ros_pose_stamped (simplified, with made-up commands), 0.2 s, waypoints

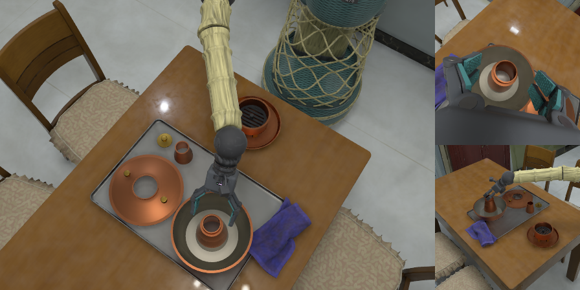R 1130 -323 1000, 66 -6 -75, -9 -100 0, 100. Camera 1433 -250 2181, -40 -8 -91, -21 98 0
pose: {position: {x: 1.1295, y: -0.3233, z: 1.0002}, orientation: {x: 0.933, y: -0.043, z: 0.356, w: 0.015}}
gripper: {position: 0.0997}

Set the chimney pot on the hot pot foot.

pose: {position: {x: 1.1431, y: -0.3241, z: 0.9730}, orientation: {x: 0.933, y: -0.043, z: 0.357, w: 0.015}}
